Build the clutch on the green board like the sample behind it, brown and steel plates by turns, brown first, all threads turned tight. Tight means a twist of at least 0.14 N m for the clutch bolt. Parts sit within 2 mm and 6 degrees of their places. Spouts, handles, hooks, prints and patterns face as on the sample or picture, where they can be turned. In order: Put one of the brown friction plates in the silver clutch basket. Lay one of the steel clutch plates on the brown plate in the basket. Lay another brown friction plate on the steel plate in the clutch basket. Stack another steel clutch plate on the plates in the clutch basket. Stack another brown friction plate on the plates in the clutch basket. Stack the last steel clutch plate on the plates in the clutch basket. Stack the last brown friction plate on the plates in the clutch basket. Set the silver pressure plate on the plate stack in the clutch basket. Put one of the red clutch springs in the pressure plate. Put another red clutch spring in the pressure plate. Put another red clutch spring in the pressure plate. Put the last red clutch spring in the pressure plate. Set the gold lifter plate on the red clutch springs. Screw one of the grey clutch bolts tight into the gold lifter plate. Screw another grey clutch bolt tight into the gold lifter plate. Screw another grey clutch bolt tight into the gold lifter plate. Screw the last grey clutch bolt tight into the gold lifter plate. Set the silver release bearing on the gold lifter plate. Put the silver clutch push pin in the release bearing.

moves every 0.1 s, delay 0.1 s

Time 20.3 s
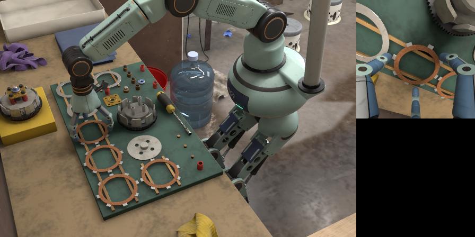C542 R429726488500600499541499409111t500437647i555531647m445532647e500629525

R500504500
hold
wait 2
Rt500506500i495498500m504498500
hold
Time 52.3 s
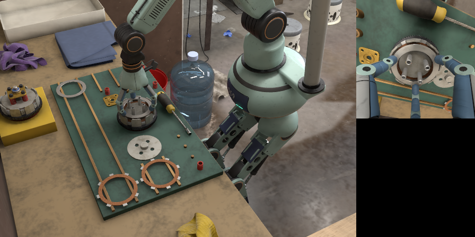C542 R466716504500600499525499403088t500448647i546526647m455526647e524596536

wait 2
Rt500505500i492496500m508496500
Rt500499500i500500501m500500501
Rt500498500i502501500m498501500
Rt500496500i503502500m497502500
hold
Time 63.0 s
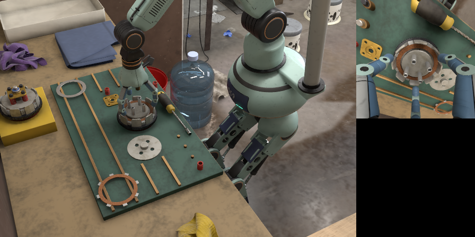C542 R465713505500600500541500409105t500440647i553530647m447531647e525595538

R464490522
R459498525
R457502527
R456503528
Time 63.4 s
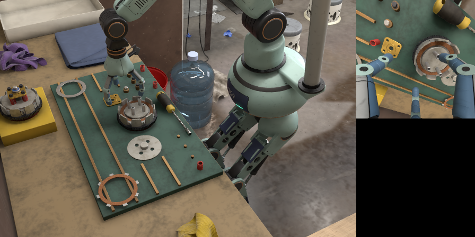C542 R451709514500600499542499409107t500439647i554531647m446531647e519598541

R455503528
R455503527
R455503527
R456503527
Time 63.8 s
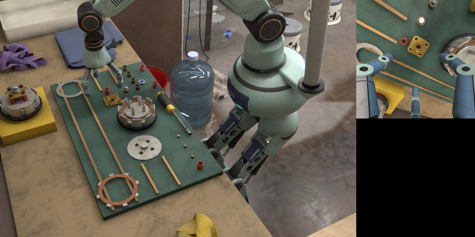C542 R432710526501600499542499409107t500439647i554531647m446531647e507608544

R456503528
R457504527
R459507525
R463511522
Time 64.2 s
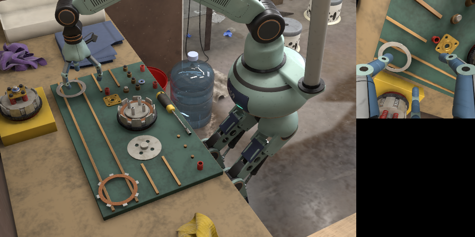C542 R413711538501600500542499409107t500439647i554531647m446531647e495623550

R474516516
R484519509
R493513503
R498506501
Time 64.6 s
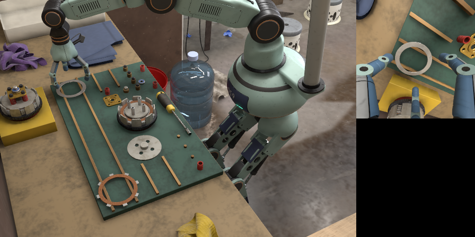C542 R401718545501600500542499409108t500439647i554531647m446531647e486641554

hold
R500500500
hold
hold
hold
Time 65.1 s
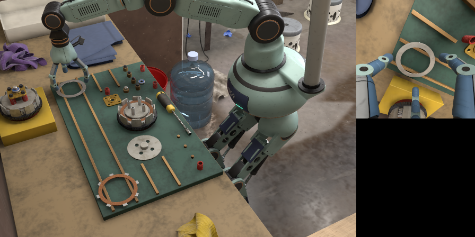C542 R401720545500600500542500409108t500439647i554531647m446531647e486642554

R500506499
R500514499
R500519500
R500520500
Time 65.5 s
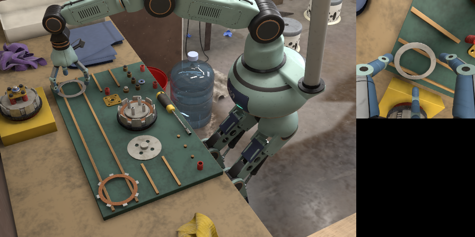C542 R401723545500600500542500409108t500439647i554531647m446531647e486643553

R500514500
R500506500
hold
hold
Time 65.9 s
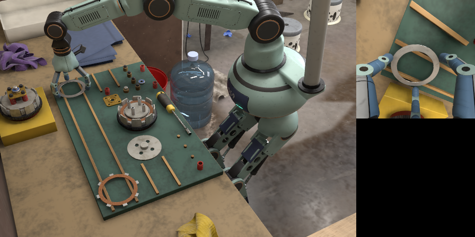C542 R401728545500600500542500409108t500439647i554531647m446531647e485646553

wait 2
Rt500505500i496498500m503498500
hold
Ri496498500m503498500
Rt500497500i501500500m504498500
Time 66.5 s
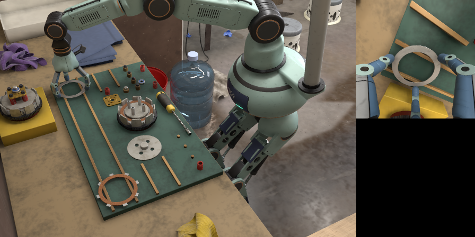C542 R401728545500600500542500409101t500443647i551530647m448529647e485646553

Rt500497500i500499500m500501500
R500501500t500502500i494496500m505497500
Rt500506500i491495500m507496500
Rt500507500i491495500m508496500
Rt500506500i492496500m508496500
Rt500507500i492496500m508496500
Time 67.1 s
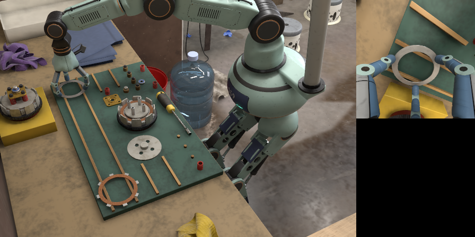C542 R401728545500600499542500409092t500446647i546526647m454526647e485646553

Rt500507499i490495499m509495499
Rt500507499i488494499m511494499
Rt500509499i485492499m514492499
Rt500510499i484491498m515492498
Rt500511499i483491498m517491498
R500501500i482491498
R500500500
R500496500
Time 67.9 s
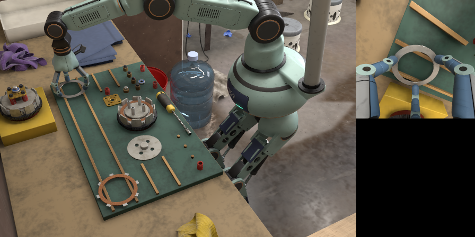C542 R401728545500600499542500409088t500449646i546526647m454526646e485646553

R500492500
R500484500
R502473499
R507466496
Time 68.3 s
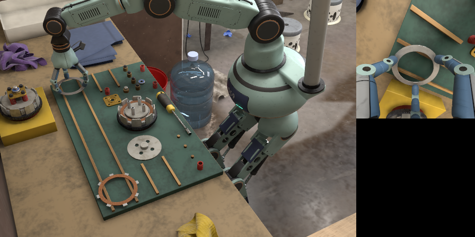C542 R401723545500600500542500409088t500449646i546526647m454526646e486644553

R513465492
R522471487
R531479480
R539487475
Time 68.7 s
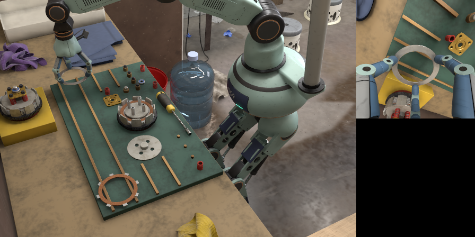C542 R408710541500600500541500409088t500449646i546526647m454526646e491630552

R543495473
R545499472
R545500472
R545500472
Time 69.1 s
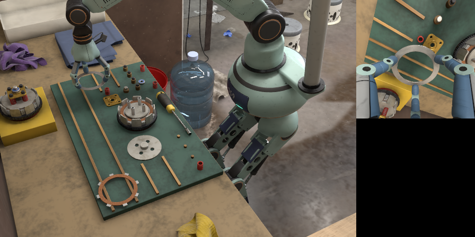C542 R426707529499600500541500409088t500449646i546526647m454526646e504612546

R545500472
R544499473
R544499472
R543500473
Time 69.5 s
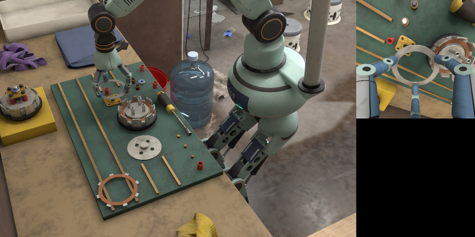C542 R446707517499600500541500409088t500449646i546526647m454525646e516600542

R542501473
R536502477
R528503483
R518503490
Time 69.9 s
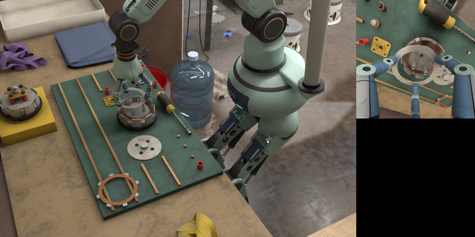C542 R463708506499600500541500409088t500449646i546526647m454526646e525594539

R507503495
hold
R499501500
hold
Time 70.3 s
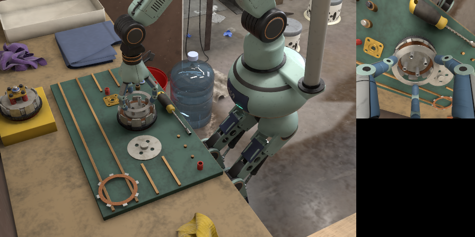C542 R466709504500600500541500409088t500449646i546526647m454526646e527593538

hold
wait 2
R500503500
R500507501
R500509501
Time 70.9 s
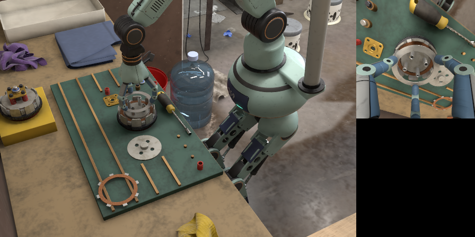C542 R466710504500600500541500409088t500449646i546526647m454526646e527594538

R499510500
R499511500
R500510500
R500507500
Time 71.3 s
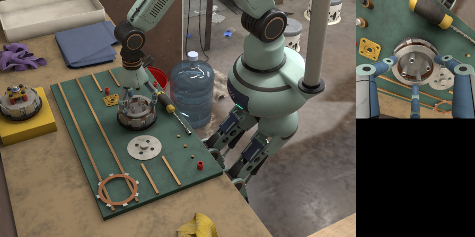C542 R466714504500600500541500409088t500449646i546526647m454525646e525595537

Ri483490498m517493498
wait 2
Rt500506500i491495500m509496500
Rt500499500i499500500m499500500
Rt500498500i502501500m498501500
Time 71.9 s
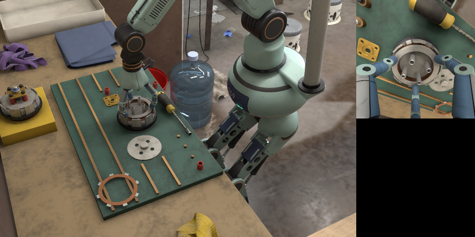C542 R465716504500600500541500409088t500449647i546525647m454526647e524596537

Rt500496500i503502500m497502500
Rt500496500i502502500
Rm499501500
Ri500501500
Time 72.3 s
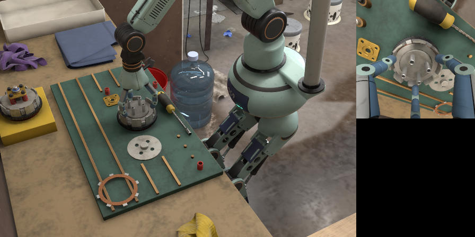C542 R466716504500600500541500409094t500445647i548527647m452527647e524596537

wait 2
R500495500t500492500i507505500m493505500
R500488498
R499484486m494504500
R497484471
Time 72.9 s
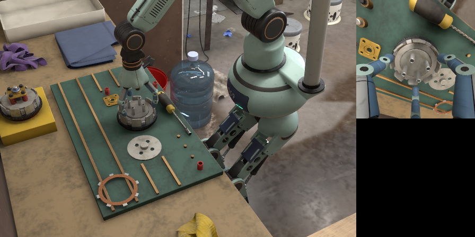C542 R466713504500600500541500409106t500439647i553531647m447530647e525595537

R495490458t500499500
R494498452
R494502449
R494502448
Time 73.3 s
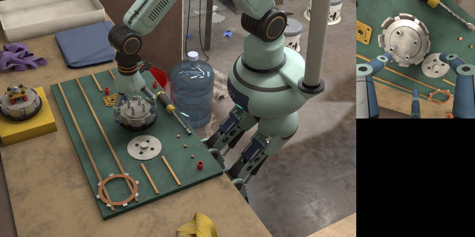C542 R464709488500600500542500409111t500437647i555532647m445532647e524599530

R494502448
R494503449
R494504448
R494503447
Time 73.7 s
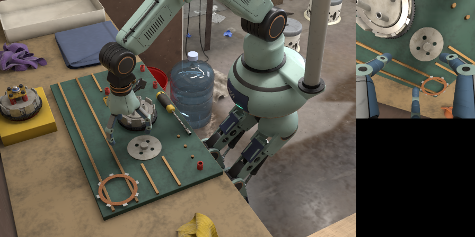C542 R462710465500600500541500409111t500437647i555532647m445532647e519609518

R495503447
R494503449499501500500
R494506453
R494510457
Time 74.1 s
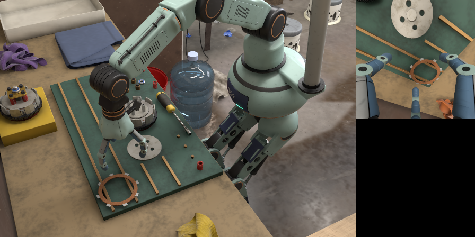C542 R459711442501600500541500409111t500437647i555532647m445532647e516627505

R496515468
R497519481
R498513492
R499506497
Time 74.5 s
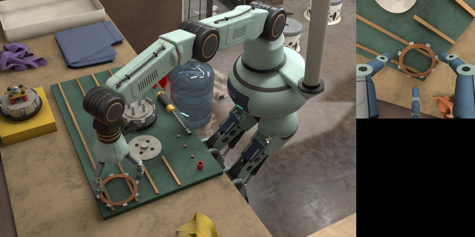C542 R458717429501600500541500409111t500437647i555532647m445532647e514651495

R500501499
hold
hold
hold
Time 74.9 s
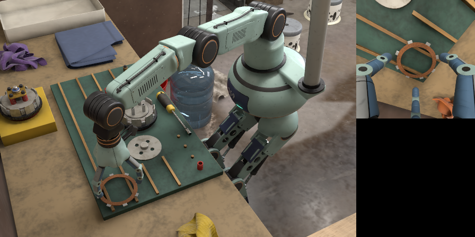C542 R458719428501600500541499409111t500437647i555532647m445532647e514653495

hold
R500506500
R500513501
R500519501
R500520500500499500500
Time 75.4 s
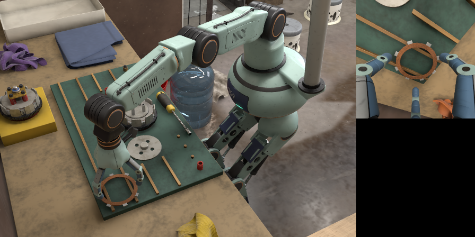C542 R458722428501600499541499409111t500437647i555532647m445532647e514653495

R500514500
R499506500
hold
R500501500
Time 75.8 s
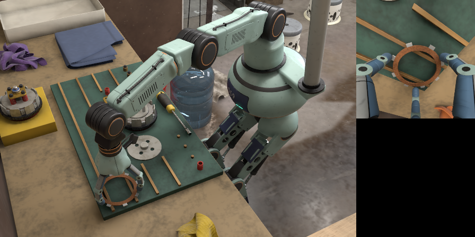C542 R458727428501600499542499409111t500437647i555532647m445532647e513655494

hold
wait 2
Rt500506500i497498500m504498500
hold
Ri496498500m504498500
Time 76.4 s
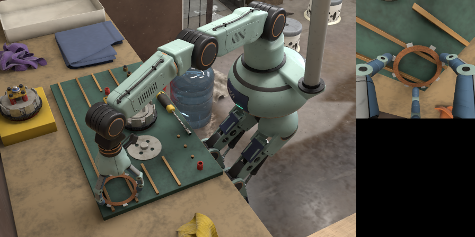C542 R458728428501600499542499409107t500439647i554531647m446531647e513655494

Rt500498500i499499500m501499500
Rt500503500i493496500m507496500
Rt500506500i490494500m510494500
Rt500509500i489493500m511493500
Rt500509500i488493500m511493500
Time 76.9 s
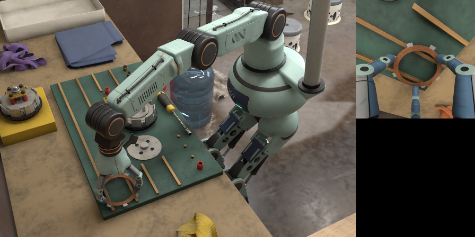C542 R458727428501600499542499409095t500445647i549528647m452527647e513655494

Rt500508499i487493499m513493499
Rt500509499i485493499m515493499
Rt500510500i484492499m516492499
Rt500510500
R500499500
R500496500
R500492500
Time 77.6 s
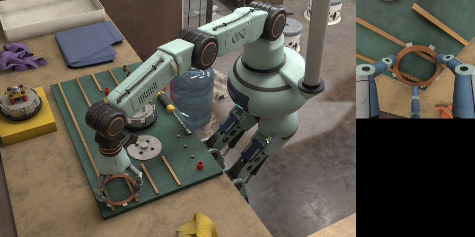C542 R458727428501600499542499409094t500446647i549527647m452527647e513655494

R500484501
R501474503
R501467508
R502464515
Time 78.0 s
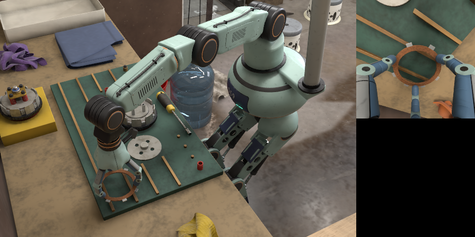C542 R458721428501600499541499409094t500446647i549527647m452527647e514651495

R503470526
R504479538
R505488547
R506495551
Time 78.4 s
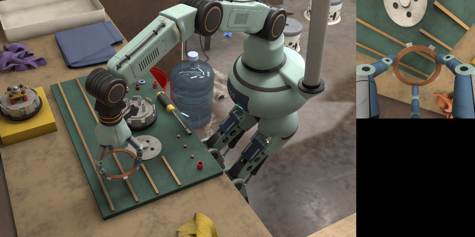C542 R459708439500600499541499409094t500446647i549527647m452527647e516629504

R506500553
R506501553
R506500553
R506500552
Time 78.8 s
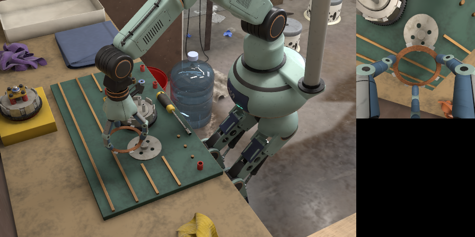C542 R461707462500600499541499409094t500446647i549527647m452527647e520610518

R505500552
R505500552
R505500551
R505501550
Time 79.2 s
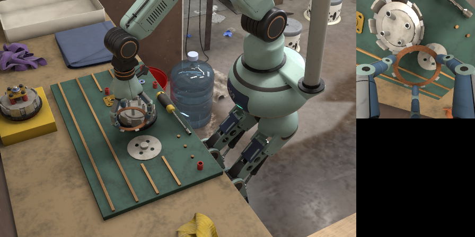C542 R463707484500600499541499409094t500446647i549527647m452527647e524599530

R505502543
R504503533
R502504520
R500503509
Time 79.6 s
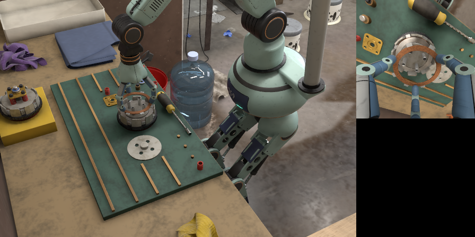C542 R465708503500600499541499409094t500446647i549527647m452527647e527594538

R500502501
Rm516493499
hold
hold
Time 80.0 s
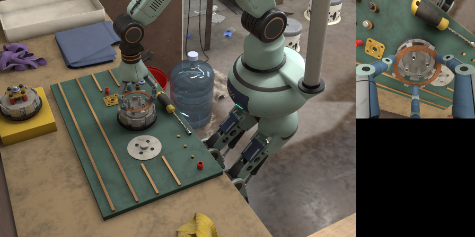C542 R465709505500600499541499409094t500446647i549527647m452527647e527593539

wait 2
R500503500
R499507500
R499510500500501500500
R499511500
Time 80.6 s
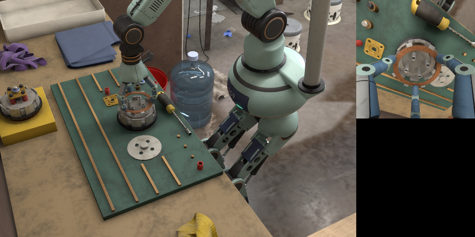C542 R465710505500600500541499409094t500446647i549527647m452527647e526594538

R500511500
R500510500
R500507500
R500503500
